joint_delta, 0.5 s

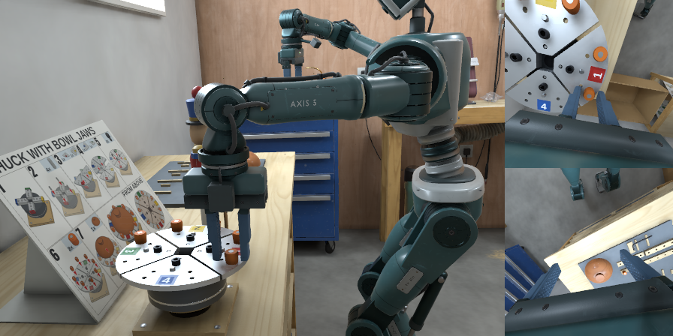R joints 116 34 -90 104 -66 98 -108, 402 -108 283, 0 0 -100, 0 100 0, 110. L joints 84 96 -83 56 90 -91 64, 254 748 125, 0 0 -100, -97 -25 0, 30. Torso joints 408. Base. Camera 2 1263 403, 37 -89 -26, -93 -36 -6

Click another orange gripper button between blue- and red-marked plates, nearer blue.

R500500500501500500500500 L512536538583481454546503 B500500500
